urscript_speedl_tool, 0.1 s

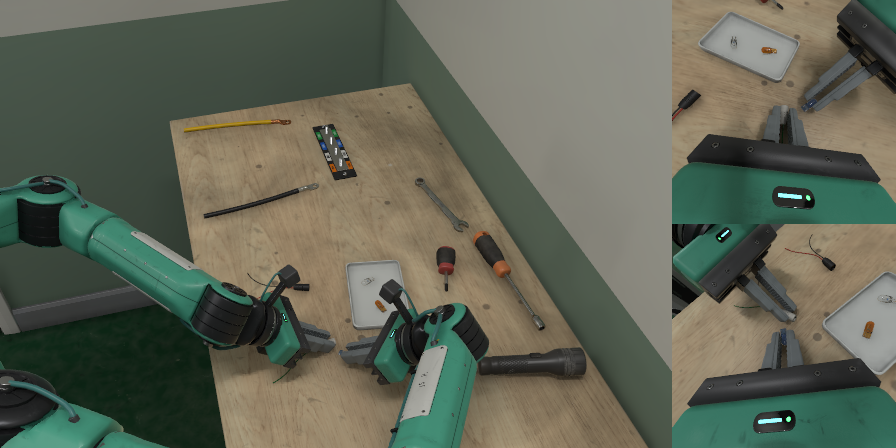R 21 919 669, -69 65 34, 44 0 90, 9. L -26 926 698, 69 67 27, 36 1 -93, 12. Camera 944, 0 69 73, 100 1 0

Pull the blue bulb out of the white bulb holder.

speedl(in_tool([-0.016, 0.002, 0.015, 0.00, 0.00, 0.00]), a=5) # right
rq_move(255) # right
speedl(in_tool([0.004, 0.006, 0.002, 0.00, 0.00, 0.00]), a=5) # left
rq_move(205) # left
